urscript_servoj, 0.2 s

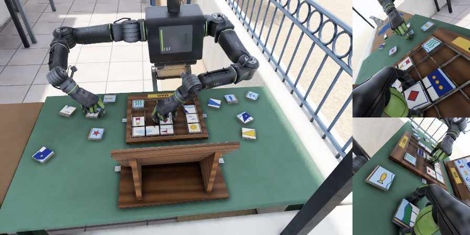R joints 107 90 -111 98 122 -74 -75, 364 -460 5, 0 0 -100, 22 97 0, 61, tips 15 9 124, 24 85 126, 6 85 125, -10 41 66, -21 39 59. L joints 78 15 -79 85 94 -60 -26, 456 -135 22, -1 0 -100, 1 100 0, 53, tips 15 -11 124, 24 -78 125, 7 -78 125, -10 -43 56, -22 -42 51. Torso joints 337. Base. Camera 1236 -197 793, -71 10 -70, 11 99 3
servoj([1.8618, 1.5658, -1.9404, 1.7100, 2.1352, -1.2887, -1.3106]) # right
rq_move(93) # right
set_thumb([0.015, 0.009, 0.124]) # right
set_index([0.024, 0.085, 0.126]) # right
set_middle([0.006, 0.085, 0.125]) # right
set_ring([-0.010, 0.041, 0.066]) # right
set_little([-0.021, 0.039, 0.059]) # right
servoj([1.3618, 0.2686, -1.3869, 1.4898, 1.6452, -1.0428, -0.4483]) # left
rq_move(115) # left
set_thumb([0.015, -0.011, 0.124]) # left
set_index([0.024, -0.078, 0.125]) # left
set_middle([0.007, -0.078, 0.125]) # left
set_ring([-0.010, -0.043, 0.056]) # left
set_little([-0.022, -0.042, 0.051]) # left
set_torso([0.337])
set_base([0.000, 0.000, 0.0000])

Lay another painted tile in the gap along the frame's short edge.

servoj([1.8630, 1.5693, -1.9392, 1.7109, 2.1316, -1.2916, -1.3103]) # right
rq_move(103) # right
set_thumb([0.015, 0.010, 0.124]) # right
set_index([0.024, 0.086, 0.126]) # right
set_middle([0.006, 0.084, 0.125]) # right
set_little([-0.022, 0.040, 0.059]) # right
servoj([1.3621, 0.2694, -1.3865, 1.4897, 1.6447, -1.0424, -0.4483]) # left
rq_move(99) # left
set_thumb([0.015, -0.007, 0.124]) # left
set_index([0.024, -0.082, 0.125]) # left
set_middle([0.007, -0.082, 0.125]) # left
set_ring([-0.011, -0.042, 0.056]) # left
set_little([-0.021, -0.041, 0.051]) # left
set_base([0.000, 0.000, 0.0002])
